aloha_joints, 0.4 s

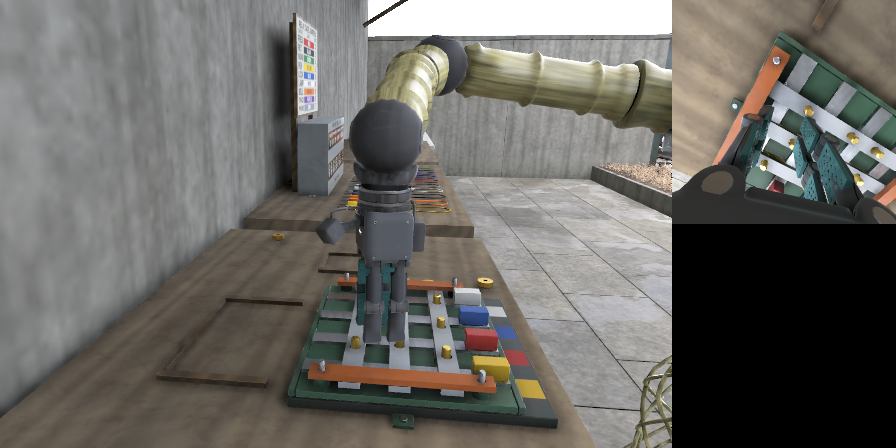R joints 100 16 74 88 100 77 69, 775 96 90, 1 1 -100, 0 -100 -1, 38. Torso joints 648. Base. Camera 907 665 373, -13 -96 -26, -99 13 1
[1.741, 0.282, 1.290, 1.535, 1.742, 1.335, 1.213, 0.34, 0.648, 0.000, 0.000, 0.000]

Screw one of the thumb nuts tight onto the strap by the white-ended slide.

[1.741, 0.448, 1.303, 1.701, 1.701, 1.361, 0.595, 0.34, 0.648, 0.000, 0.000, 0.000]
